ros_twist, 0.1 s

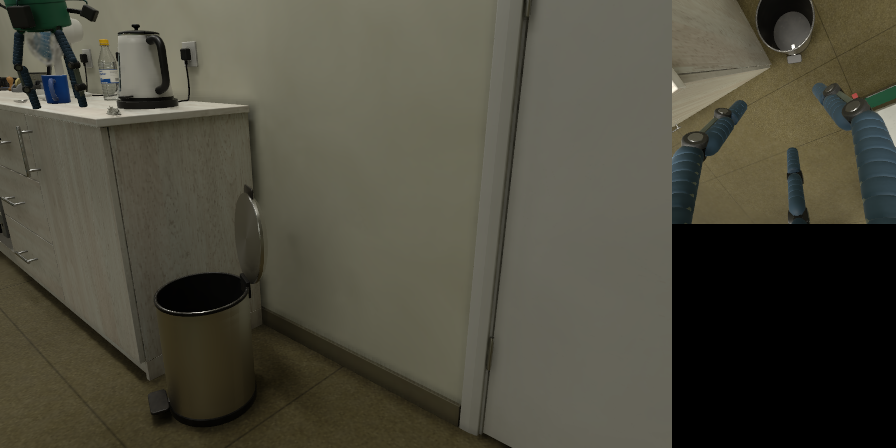R 592 439 859, 14 10 -99, 23 -97 -6, 92. Camera 219 -648 924, 70 64 -32, 67 -74 -1

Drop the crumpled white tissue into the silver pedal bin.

twist: {linear: {x: 0.143, y: 0.185, z: 0.073}, angular: {x: 0.25, y: -0.34, z: -0.29}}
gripper: {position: 0.082}
